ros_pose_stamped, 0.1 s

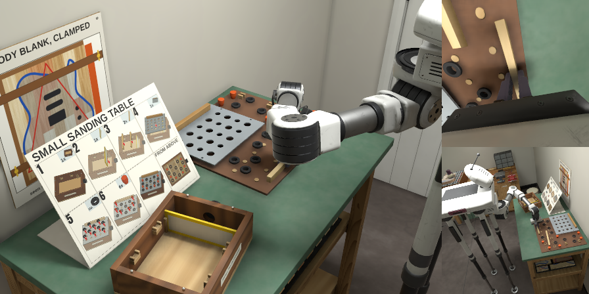R 555 23 876, 0 -1 -100, -100 -1 0, 13. Base. Camera 19 1117 1758, 47 -68 -57, -82 -57 0
pose: {position: {x: 0.5553, y: 0.0225, z: 0.8762}, orientation: {x: 0.712, y: -0.702, z: 0.003, w: 0.001}}
gripper: {position: 0.0128}
base: {forward: 0.0000, left: 0.0000, turn_left: 0.000}

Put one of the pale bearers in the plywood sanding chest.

pose: {position: {x: 0.5556, y: 0.0239, z: 0.8902}, orientation: {x: 0.715, y: -0.699, z: 0.003, w: 0.001}}
gripper: {position: 0.0000}
